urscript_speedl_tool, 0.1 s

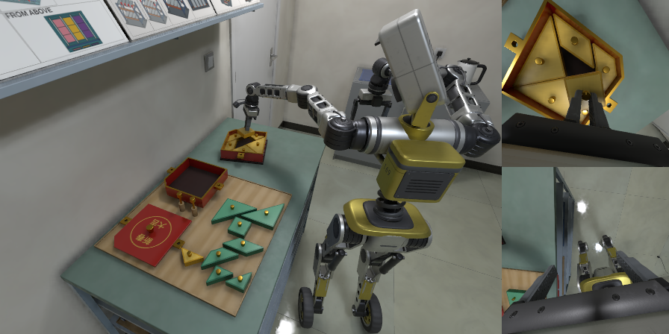R 488 511 972, 0 100 0, 100 0 -6, 110. L -8 701 1223, -15 99 -4, -22 0 98, 15. Base. Camera 1664, 1 62 78, 100 -2 0

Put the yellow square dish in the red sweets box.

speedl(in_tool([0.000, 0.000, 0.000, 0.00, 0.00, 0.00]), a=5) # right
rq_move(0) # right
speedl(in_tool([-0.029, -0.005, 0.024, 0.02, 0.12, -0.08]), a=5) # left
rq_move(255) # left
set_base([0.000, 0.000, 0.00])
